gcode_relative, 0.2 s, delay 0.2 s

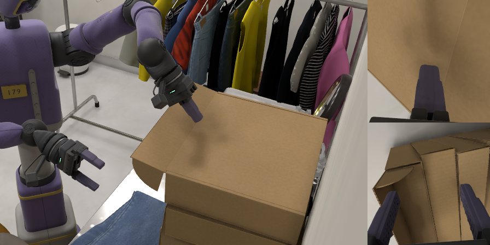R 479 122 1294, 73 63 -26, -19 -17 -97, 68. L 454 366 1389, 44 49 -75, -51 -56 -66, 0. Camera 1242 3 1990, -75 32 -58, 35 94 6

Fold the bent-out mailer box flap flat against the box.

T1 G91 G1 X1.2 Y-0.1 Z-0.5
T2 G91 G1 X-5.8 Y-6.8 Z-15.2 A0.0 B0.0 C0.0 S0.3
